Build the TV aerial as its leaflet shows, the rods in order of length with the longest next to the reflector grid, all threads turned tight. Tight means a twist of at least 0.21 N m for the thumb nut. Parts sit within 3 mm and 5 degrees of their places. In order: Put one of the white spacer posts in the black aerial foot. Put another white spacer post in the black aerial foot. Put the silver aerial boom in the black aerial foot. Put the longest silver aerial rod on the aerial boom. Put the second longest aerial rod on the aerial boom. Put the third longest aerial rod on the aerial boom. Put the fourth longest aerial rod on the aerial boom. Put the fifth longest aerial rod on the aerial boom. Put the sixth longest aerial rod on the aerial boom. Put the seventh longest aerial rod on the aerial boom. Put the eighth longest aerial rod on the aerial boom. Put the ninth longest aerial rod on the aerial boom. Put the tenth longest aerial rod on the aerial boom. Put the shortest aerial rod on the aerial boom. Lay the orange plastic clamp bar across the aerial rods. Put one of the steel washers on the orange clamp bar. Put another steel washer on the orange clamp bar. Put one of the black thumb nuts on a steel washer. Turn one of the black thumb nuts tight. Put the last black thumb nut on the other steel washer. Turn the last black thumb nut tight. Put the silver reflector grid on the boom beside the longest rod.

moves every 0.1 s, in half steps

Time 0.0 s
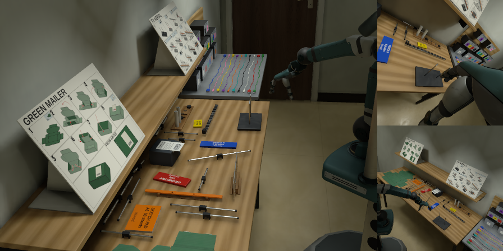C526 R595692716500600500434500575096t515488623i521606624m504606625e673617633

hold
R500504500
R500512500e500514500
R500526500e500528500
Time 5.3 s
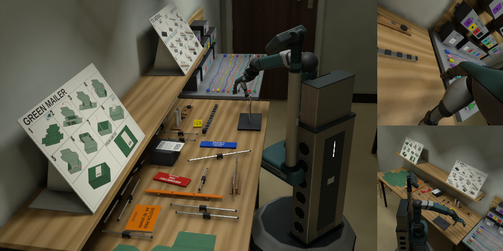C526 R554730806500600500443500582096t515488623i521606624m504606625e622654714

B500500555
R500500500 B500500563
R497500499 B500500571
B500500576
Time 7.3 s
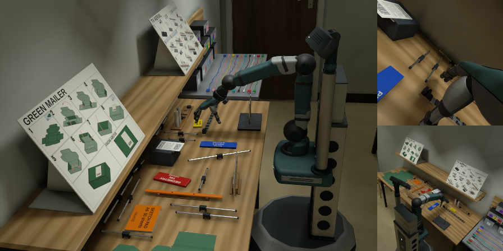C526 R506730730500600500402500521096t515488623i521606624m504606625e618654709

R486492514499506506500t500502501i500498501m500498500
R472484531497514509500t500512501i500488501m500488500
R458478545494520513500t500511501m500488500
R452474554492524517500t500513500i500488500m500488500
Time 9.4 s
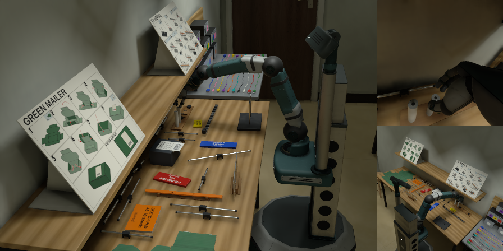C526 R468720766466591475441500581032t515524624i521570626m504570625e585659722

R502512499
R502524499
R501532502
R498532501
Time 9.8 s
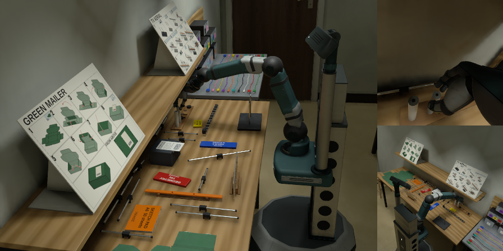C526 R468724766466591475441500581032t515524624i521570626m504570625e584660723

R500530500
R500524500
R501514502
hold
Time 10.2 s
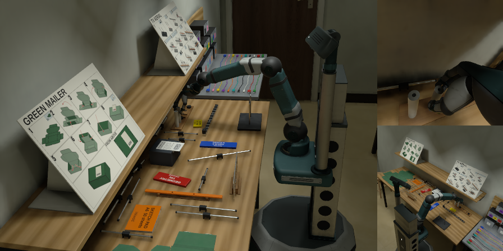C526 R468729766466591475441500581032t515524624i521570626m504570625e583660723

hold
hold
Rt500505500i500494500m500495500
hold
Rt500505500i500494500m500495500
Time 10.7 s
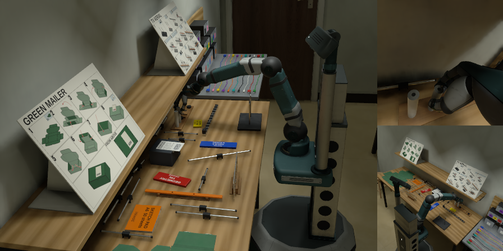C526 R468729766466591475441500581023t515528624i521565626m504566625e583660723

Rt500505500i500494500m500495500
Rt500504500i500494500m500495500
Rt500504500i500494500m500495500
Rt500499500i500498500m500494500
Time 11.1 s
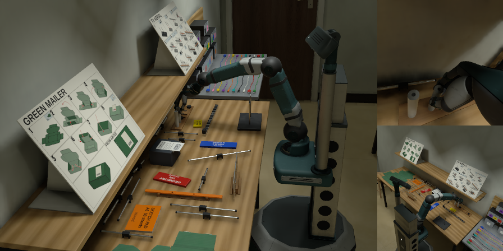C526 R468729766466591475441500581015t515530625i521560626m504560626e583660723

Rm500494500
Rt500505498i500495498m500499499
Rt501514496i500491497m500499498
Rt501517496i499490497m500498498
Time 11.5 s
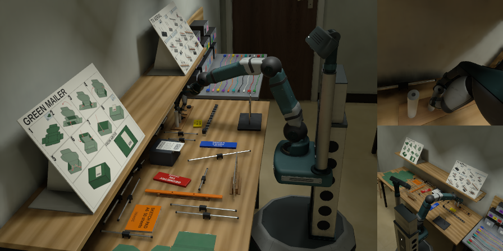C526 R468729766466591475441500581013t515531624i522558625m504559625e583660723

R499500498
R500492500t502513497m500495498
R500480500t502513496
R500470500
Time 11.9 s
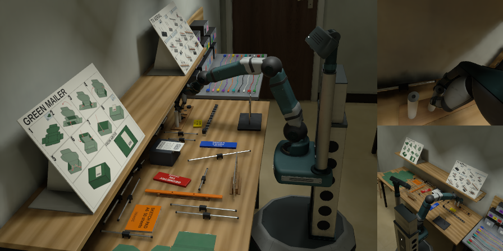C526 R468727766466591475441500581012t515532624i521559626m504560625e584660723

R500468500
R500476500
R500488500
R500496500
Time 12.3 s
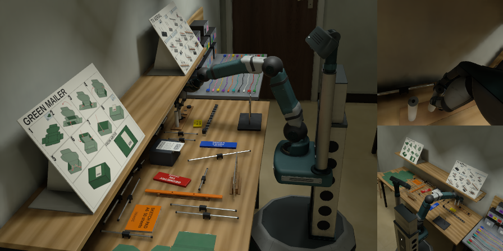C526 R468723766466591475441500581012t515532624i521559626m504560625e584660722

hold
hold
R517482493505498504500
R539462486510496508500
R571446477511496509500
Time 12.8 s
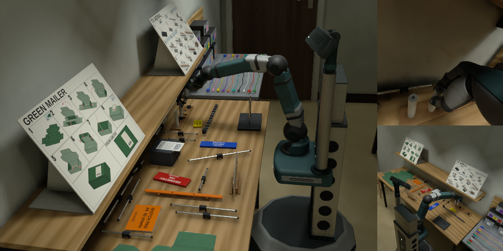C526 R473718765463590478439495579012t515532624i521559626m504560625e589658720

R594442471510498508500
R601428468504502507500i500489496
R597414469498506504500t502515495i500488495m501494497
R584404470494508499500t503517494i499487495
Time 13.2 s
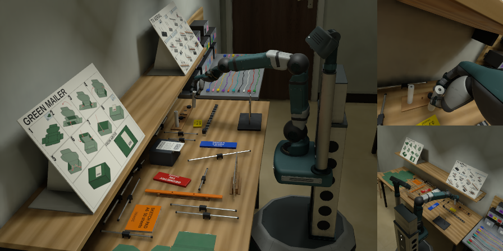C526 R493702759459589481441490580012t515532624i522557625m504559625e611654710

R575398472492506496500t503518494
R563394475493504493500t503519494
R553394479493504493500
R541404482494502492500
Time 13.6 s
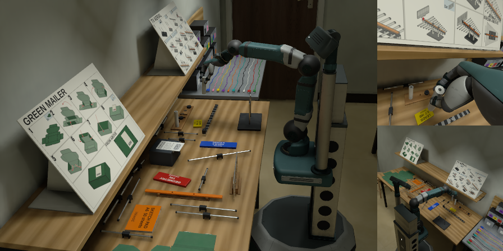C526 R505681754461589478444496583011t515532624i521558626m504559625e622655705

R532418486497500492500
R521436488497500492500
R513452491
R506474494
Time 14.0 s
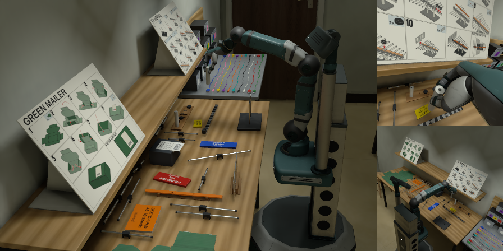C526 R510669751465590476444500583011t515532624i521558626m504559625e622655705

hold
hold
hold
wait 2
B494500501
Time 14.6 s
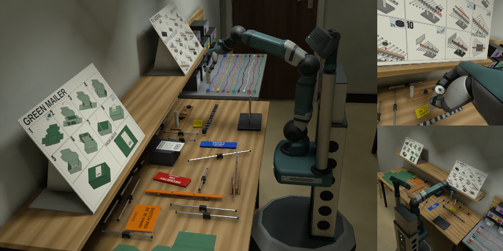C526 R510669751465590476444500583011t515532624i521558626m504559625e622655705

B482500501
R503498501500500500500 B468500500
B456500500
B447500500
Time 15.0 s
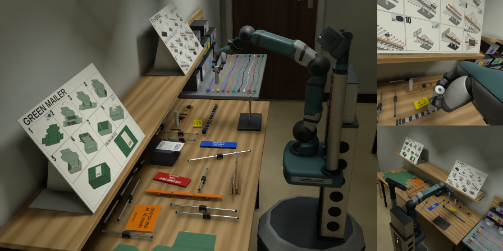C526 R523669748465591476443500582011t515532624i521558626m504559625e633655703

B440500500
B435500500
B433500500
B433500500
